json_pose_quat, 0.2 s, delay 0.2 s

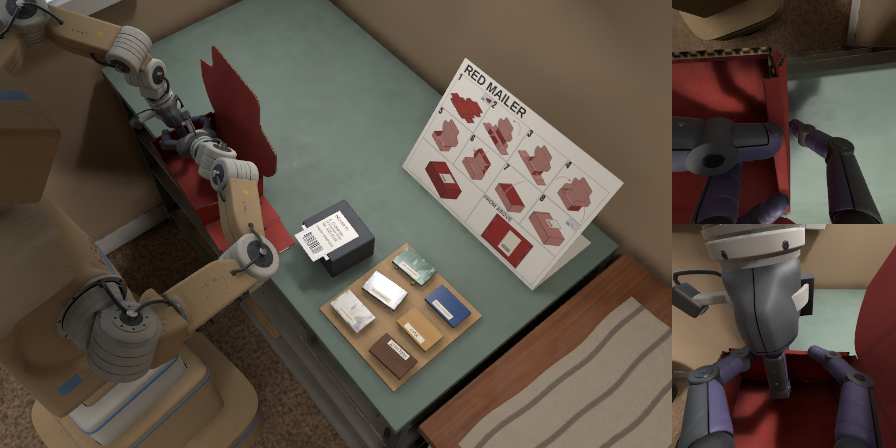R 460 193 847, 21 89 -40, 97 -23 0, 56, tips 0 -37 146, 0 36 146. L 465 202 788, 14 -9 -99, 24 97 -5, 7, tips 0 12 146, 0 -12 144. Base. Camera -8 -754 1985, 39 37 -84, 69 -73 0
{"right": {"position": [0.460, 0.193, 0.847], "rotation": [0.341, -0.655, -0.520, -0.429], "gripper": 0.056, "thumb": [0.000, -0.037, 0.146], "index": [0.000, 0.036, 0.146]}, "left": {"position": [0.465, 0.202, 0.788], "rotation": [0.075, 0.117, 0.990, -0.036], "gripper": 0.007, "thumb": [0.000, 0.012, 0.146], "index": [0.000, -0.012, 0.144]}, "base": [0.000, 0.000, 0.000]}

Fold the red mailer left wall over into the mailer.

{"right": {"position": [0.459, 0.191, 0.828], "rotation": [0.332, -0.663, -0.526, -0.416], "gripper": 0.059, "index": [0.000, 0.038, 0.148]}, "left": {"position": [0.462, 0.201, 0.814], "rotation": [0.077, 0.117, 0.990, -0.033], "gripper": 0.015, "thumb": [0.000, 0.017, 0.146], "index": [0.000, -0.015, 0.143]}}
